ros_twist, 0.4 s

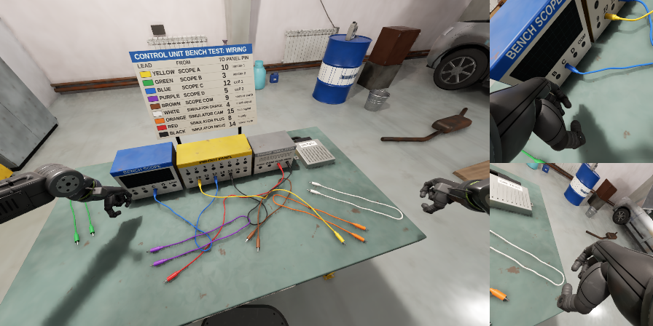R 382 -488 188, 2 5 -100, 87 -50 0, 13, tips 14 21 90, 14 58 92, 6 36 62, -8 34 55, -18 33 50. L 408 395 91, -37 -13 -92, -93 6 37, 13, tips 14 -21 90, 14 -58 91, 5 -37 62, -8 -33 56, -18 -33 50. Base. Head 0 46. Camera 132 0 603, 69 0 -72, 0 -100 0

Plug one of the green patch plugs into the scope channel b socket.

right_twist: {linear: {x: 0.000, y: 0.000, z: 0.000}, angular: {x: 0.00, y: 0.00, z: 0.00}}
right_gripper: {position: 0.013}
right_thumb: {thumb_x: 0.000, thumb_y: 0.000, thumb_z: 0.000}
right_index: {index_x: 0.000, index_y: 0.000, index_z: 0.000}
right_middle: {middle_x: 0.000, middle_y: 0.000, middle_z: 0.000}
right_ring: {ring_x: 0.000, ring_y: 0.000, ring_z: 0.000}
right_little: {little_x: 0.000, little_y: 0.000, little_z: 0.000}
left_twist: {linear: {x: 0.035, y: 0.222, z: -0.091}, angular: {x: -0.42, y: -0.48, z: -1.22}}
left_gripper: {position: 0.013}
left_thumb: {thumb_x: 0.000, thumb_y: 0.000, thumb_z: 0.000}
left_index: {index_x: 0.000, index_y: 0.000, index_z: 0.000}
left_middle: {middle_x: 0.000, middle_y: 0.000, middle_z: 0.000}
left_ring: {ring_x: 0.000, ring_y: 0.000, ring_z: 0.000}
left_little: {little_x: 0.000, little_y: 0.000, little_z: 0.000}
cmd_vel: {linear: {x: 0.000, y: 0.000}, angular: {z: 0.000}}
head: {pan: 0.00, tilt: 0.00}
